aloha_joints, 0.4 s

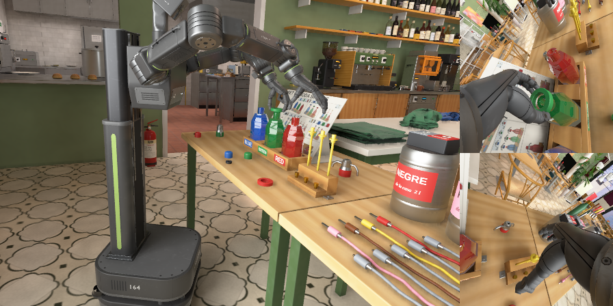R joints 122 39 -124 92 79 -61 70, 624 -221 991, 0 0 -100, 97 -25 0, 81, tips 13 -17 100, 18 96 100, 4 97 102, -11 98 98, -23 92 83. L joints 111 28 -109 104 74 -57 62, 544 22 957, -2 2 -100, -93 37 2, 46, tips 12 -9 105, 19 -68 105, 5 -67 104, -9 -36 47, -18 -35 43. Torso joints 638. Base. Camera 452 -1272 1123, -7 96 -28, 99 9 5
[1.946, 0.482, -1.908, 1.809, 1.298, -0.995, 1.088, 0.57, 0.012, -0.009, 0.105, 0.019, -0.068, 0.105, 0.005, -0.067, 0.104, -0.009, -0.036, 0.047, -0.018, -0.035, 0.043, 2.123, 0.680, -2.156, 1.597, 1.378, -1.066, 1.217, 1.00, 0.013, -0.017, 0.100, 0.018, 0.096, 0.100, 0.004, 0.097, 0.102, -0.011, 0.098, 0.098, -0.023, 0.092, 0.083, 0.638, 0.000, 0.000, 0.000]

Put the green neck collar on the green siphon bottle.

[1.926, 0.482, -1.917, 1.815, 1.267, -0.985, 1.107, 0.37, 0.013, -0.022, 0.104, 0.019, -0.063, 0.105, 0.005, -0.059, 0.103, -0.009, -0.036, 0.047, -0.018, -0.035, 0.043, 2.123, 0.680, -2.156, 1.597, 1.378, -1.066, 1.217, 1.00, 0.013, -0.018, 0.099, 0.018, 0.097, 0.100, 0.004, 0.097, 0.102, -0.011, 0.098, 0.098, -0.024, 0.094, 0.081, 0.638, 0.000, 0.000, 0.000]
